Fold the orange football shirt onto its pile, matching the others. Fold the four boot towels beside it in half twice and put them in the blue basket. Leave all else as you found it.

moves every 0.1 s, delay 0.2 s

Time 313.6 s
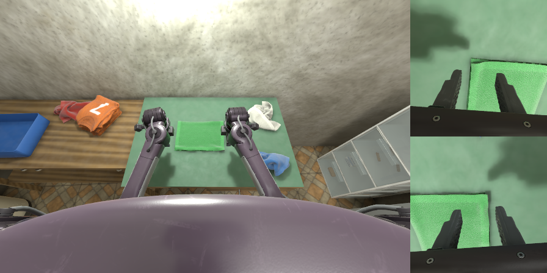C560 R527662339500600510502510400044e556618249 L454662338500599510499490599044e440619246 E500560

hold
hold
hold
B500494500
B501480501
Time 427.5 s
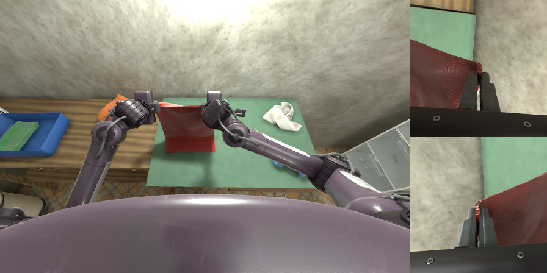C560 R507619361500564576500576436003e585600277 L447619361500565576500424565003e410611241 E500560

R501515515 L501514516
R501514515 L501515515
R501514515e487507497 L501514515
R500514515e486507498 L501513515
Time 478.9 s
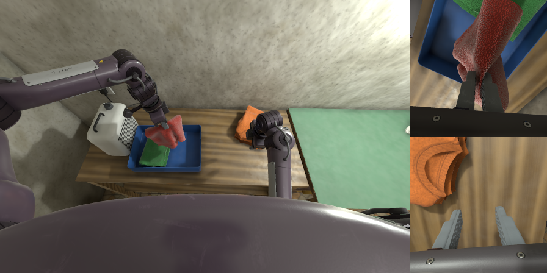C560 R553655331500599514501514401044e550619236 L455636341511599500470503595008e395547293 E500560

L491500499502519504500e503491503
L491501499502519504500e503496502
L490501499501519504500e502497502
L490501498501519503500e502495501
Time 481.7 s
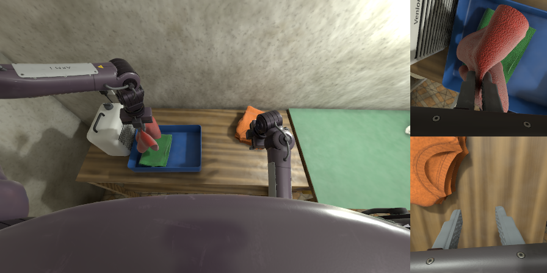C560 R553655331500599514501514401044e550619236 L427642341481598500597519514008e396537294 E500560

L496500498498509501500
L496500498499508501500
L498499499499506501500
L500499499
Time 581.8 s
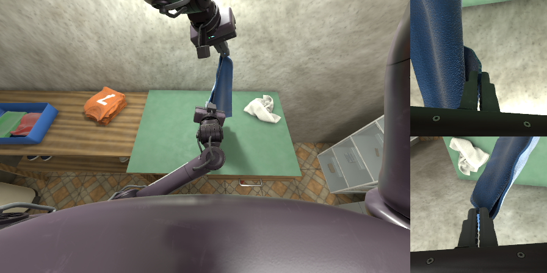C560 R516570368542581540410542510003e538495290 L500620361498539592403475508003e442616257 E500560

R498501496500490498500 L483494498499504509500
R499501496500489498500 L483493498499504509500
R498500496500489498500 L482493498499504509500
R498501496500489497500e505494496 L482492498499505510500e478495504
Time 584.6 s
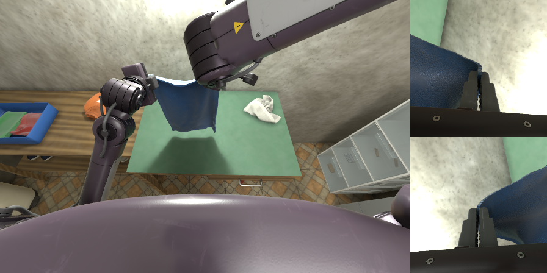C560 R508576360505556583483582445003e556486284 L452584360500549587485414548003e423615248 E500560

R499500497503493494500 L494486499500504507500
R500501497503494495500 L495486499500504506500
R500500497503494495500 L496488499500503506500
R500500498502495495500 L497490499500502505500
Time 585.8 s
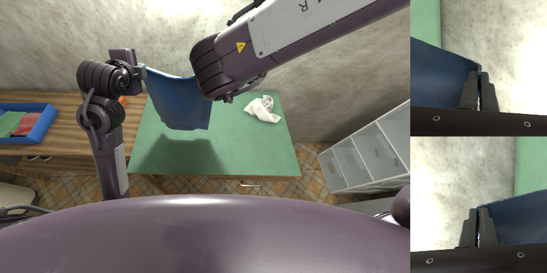C560 R507576359501551586500586449003e554485283 L448576360501550587500413550003e440617254 E500560

hold
hold
hold
L501499499
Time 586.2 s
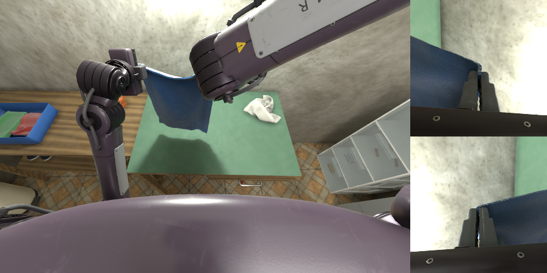C560 R507576359501551586500586449003e554485283 L448576360501550587500413550003e440617253 E500560

hold
hold
hold
hold
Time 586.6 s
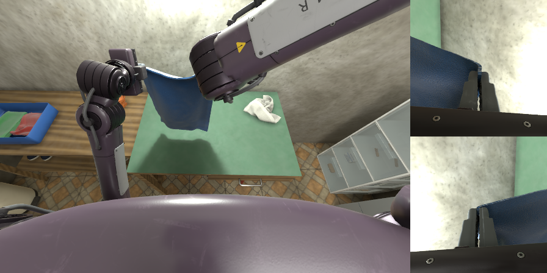C560 R507576359501551586500586449003e554485283 L448576360501550587500413550003e439617253 E500560

hold
hold
hold
hold
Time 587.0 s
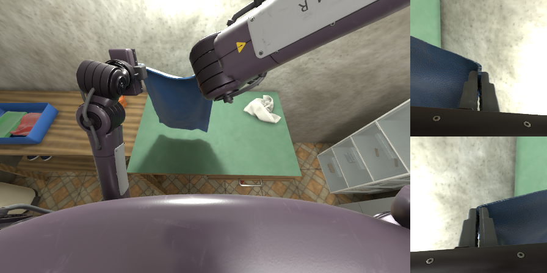C560 R507576359501551586500586449003e554485283 L448576360501550587500413550003e439617254 E500560

hold
hold
hold
hold
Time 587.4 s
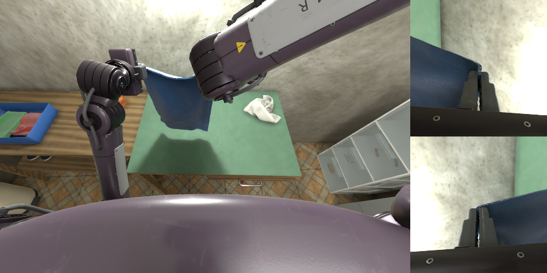C560 R507576359501551586500586449003e554485283 L448576360501550587500413550003e439617254 E500560

hold
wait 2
R501501496 L500501496499500501500
R501503494 L500503494
R501505492499499500500 L500504492499500500500
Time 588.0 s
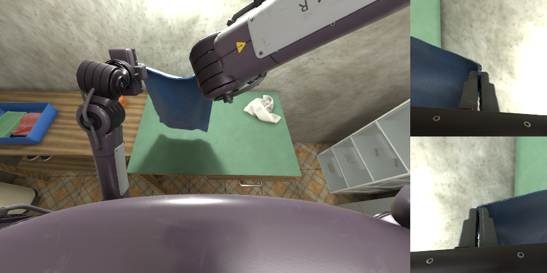C560 R507576359501551586500586449003e554485283 L448576360501550587500413550003e439617253 E500560

R501505491498499500500e498500500 L500505491498500500500
R502506490498500499500 L500506490498500500500
R502507489498500499500 L500507489498500500500
R501507489498500500500 L499507489497500501500
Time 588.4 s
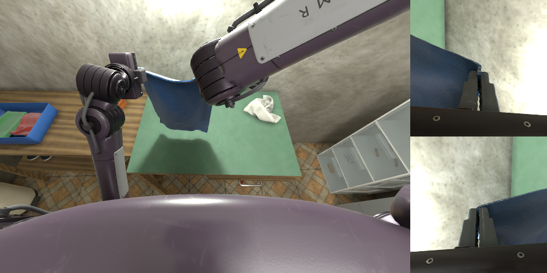C560 R508579356500552585500585448003e553485283 L448579357501552585500415552003e440618250 E500560

R502507489498500500500 L499508489497500501500
R502508488498500500500 L500508489497500500500
R501508488497500500500 L500508488497500500500
R501508488497500500500 L500507488497500500500
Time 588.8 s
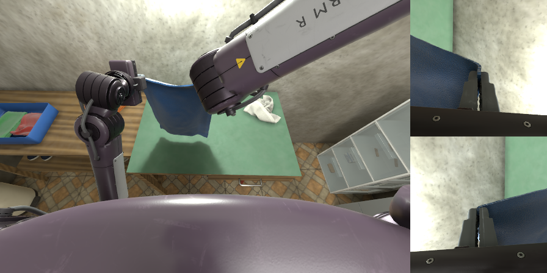C560 R508583352500555584500584445003e553486284 L447583352500555583500417555003e441619245 E500560

R502508488498500500500 L500508488
R502507489498500500500 L500507489498500501500
R501507489498500500500 L499507489497500501500
R501507490498500500500 L499506490497500500500
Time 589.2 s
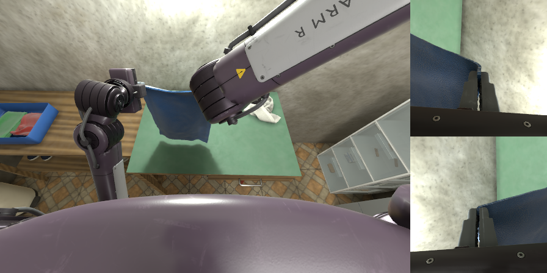C560 R509586347500558582500582442003e552486285 L447586348500558581500419558003e441619240 E500560

R501506491498500500500e497501500 L500506491498500500500
R502505492498500500500 L500505492498500500500
R501504493 L500504493
R501502495 L501502496
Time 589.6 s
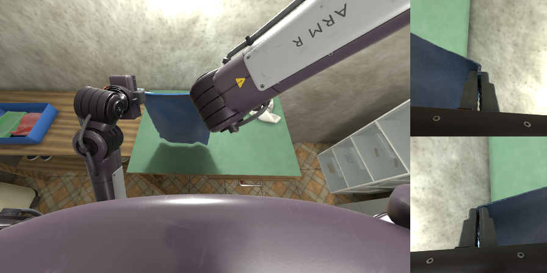C560 R509589343500561580499580439003e551487285 L446589344500561579500421561003e443619236 E500560

hold
hold
hold
hold
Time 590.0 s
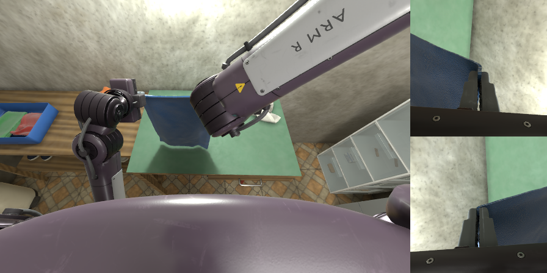C560 R509590343500561579500579439003e551487285 L446590343500561579500421561003e443619235 E500560

hold
L500499498
hold
hold
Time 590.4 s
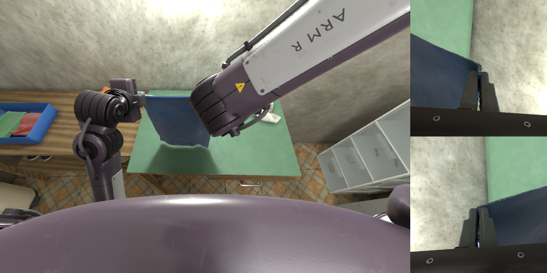C560 R509590343500561579499579439003e551487285 L446590343500561579500421561003e444619235 E500560

hold
hold
hold
hold
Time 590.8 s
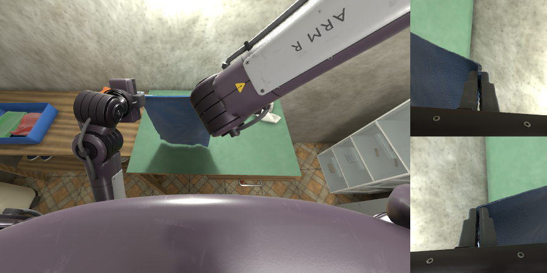C560 R509590343500561579499579439003e551487285 L446590343500561579500421561003e444619235 E500560

hold
hold
hold
hold
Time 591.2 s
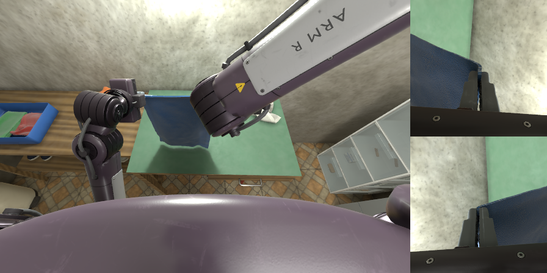C560 R509590343500561579499579439003e551487285 L446590343500561579500421561003e444619235 E500560

hold
hold
hold
hold
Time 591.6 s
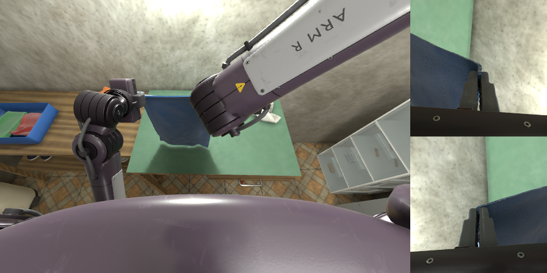C560 R509590343500561579499579439003e551487285 L446590343500561579500421561003e444619235 E500560

hold
R500502501499500499500 L501502501
R500505504 L501506504499500501500
R501507506499499500500 L501507506
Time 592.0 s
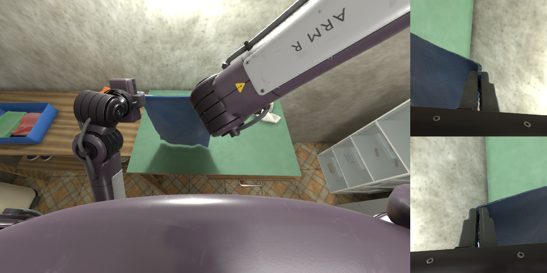C560 R509591343501561579500579439003e551487286 L446591343500561579500421561003e443619235 E500560

R501508506 L500507507499501500500
R501508507499500500500 L501507507
R501508507498500500500 L502508507499500500500
R501508508 L501508508
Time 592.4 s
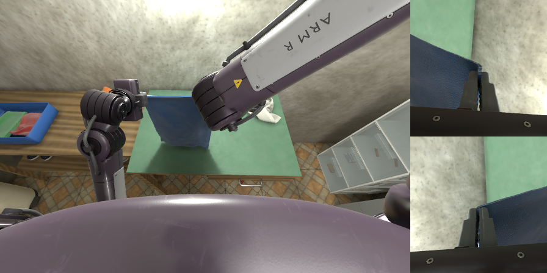C560 R509594346500562578500578438003e551490288 L446594347501563578501422563003e443619236 E500560

R500507509 L500507509499500500500
R500507511499500500500 L500507511
R501507512e505510510 L501508512
R501507513e511515514 L501507513499500500500
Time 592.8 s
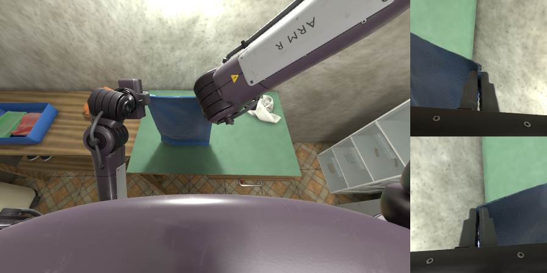C560 R509598351500564577500577436003e552493291 L446598351501564577500423564003e441619239 E500560

R501508513499500500500e514519516 L501507513
R501508513e515520515 L501508513
R501509513e514521514 L501509513
R501510513e513522514 L501510513
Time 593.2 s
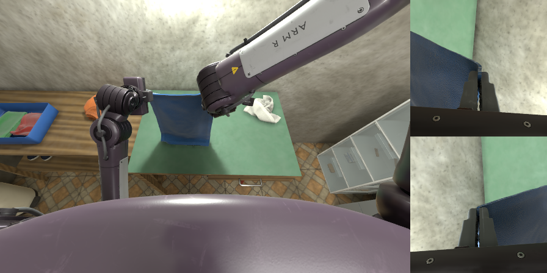C560 R509602357500565576500576435003e557500297 L446602358501564577500423564003e439619242 E500560

R501510513e513522513 L501510512
R501511512e512523512 L500511512
R501512512e511524511 L500512512
R501513512e510524510 L501512513
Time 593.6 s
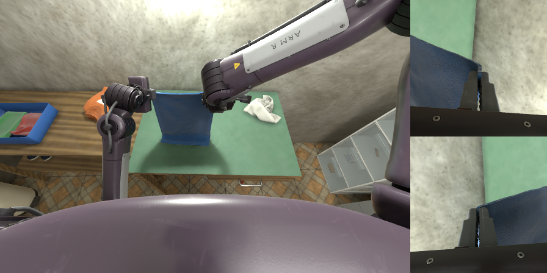C560 R509607364501564576500576436003e562509303 L446608365501564577500423564003e436618245 E500560

R500513512e509524509 L501513513
R500513512e508523508 L501514512
R501514512e504519506 L501513512
R501514512 L501513512
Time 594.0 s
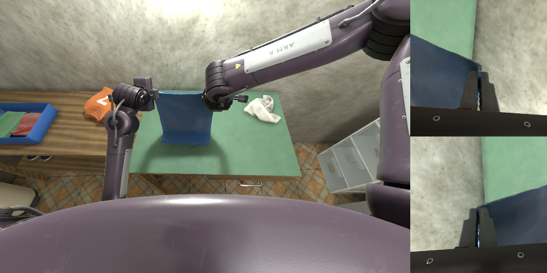C560 R509613370501564576500576436003e566519307 L446613370501564577500423564003e434618247 E500560

R500513512e502516504 L500514511
R500513512e503520505 L500514511499500501500
R501514511e501517504 L501513512
R501514511e498514503 L501513512
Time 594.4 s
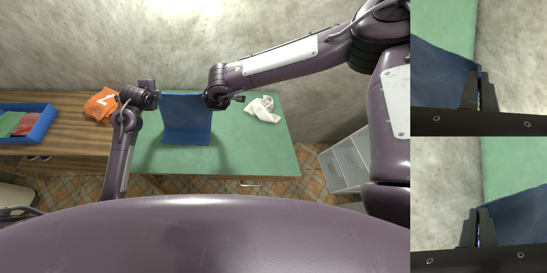C560 R509619376501564577500577436003e567527309 L446620376500565576501424565003e432617251 E500560

R500514511499499500500e499515503 L500513511
R500513510e501519504 L500513510
R501513510499500500500e499517503 L501513510499500500500
R501513510 L501513510
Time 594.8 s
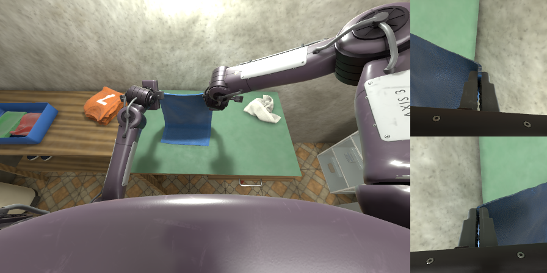C560 R509627382500565576500576435003e567533310 L446627382500565576501424565003e431616254 E500560

R500512510 L501513510
R501512509499500500500e497515502 L500513509499500500500
R500512509e500519500 L500512509
R501512509 L501511509
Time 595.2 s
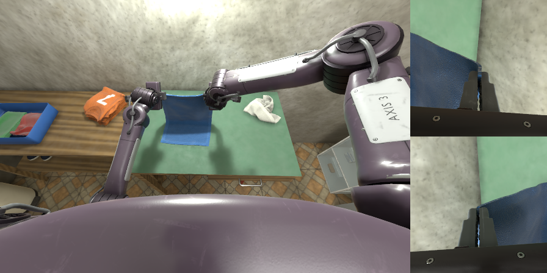C560 R509632386500566575500575434003e566539310 L446632386500566575501425566003e432615257 E500560

R501512508 L501511508
R501511507 L501511508
R500510507499500500500 L501511507499500500500
R501510506 L500509506
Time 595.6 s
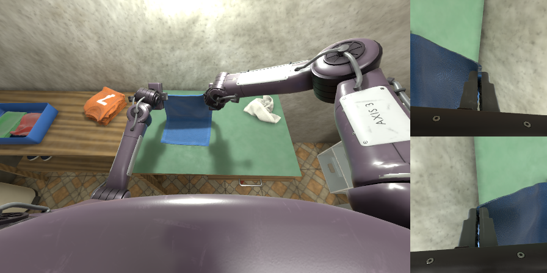C560 R509638391500566575500575434003e564545311 L447638391500566575501425566003e432614260 E500560

R500509506 L500508506
R500508506 L501509506
R501508505 L501508505499500500500
R501507504e498514499 L500507505
